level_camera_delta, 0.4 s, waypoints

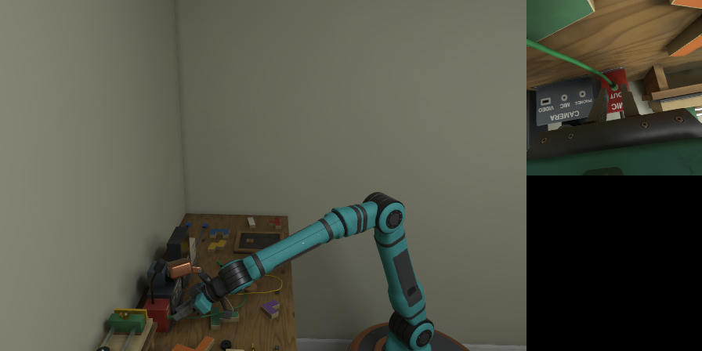R -250 797 1011, -79 61 2, -3 0 -100, 23. Camera 1731, 0 32 95, 100 -2 0

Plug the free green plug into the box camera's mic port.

R550456637500550501500
